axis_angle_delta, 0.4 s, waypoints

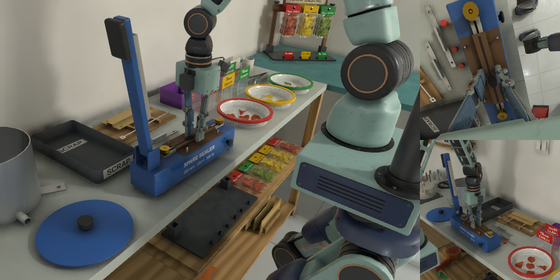R 406 69 876, 0 0 -100, -100 5 0, 23. Base. Camera -65 735 1307, 47 -74 -49, -82 -57 7

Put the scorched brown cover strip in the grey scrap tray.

position: 0.0 0.0 1.2; rotation: 0.13 0.87 -0.48 0.1; gripper: 2.0
base: 0.0 0.0 0.0
